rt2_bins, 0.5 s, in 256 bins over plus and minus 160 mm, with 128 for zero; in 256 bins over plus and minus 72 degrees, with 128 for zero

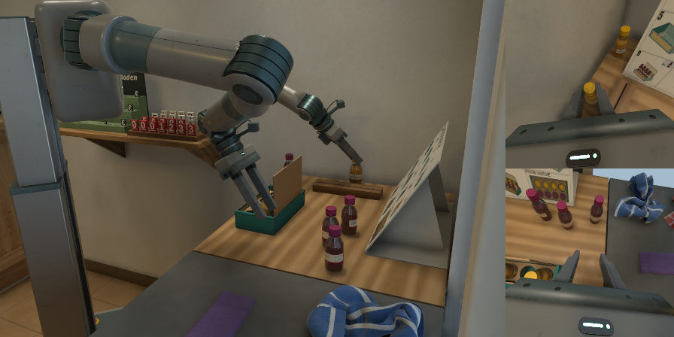R 435 -357 119, 37 -39 -85, -72 -69 0, 50. L 888 -35 103, 66 -7 -74, -11 -99 0, 27. Base. Camera 108 -1287 561, 29 90 -32, 95 -31 -4

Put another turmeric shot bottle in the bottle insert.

0 128 128 128 128 128 128 156 107 127 176 128 128 121 207 128 128 128
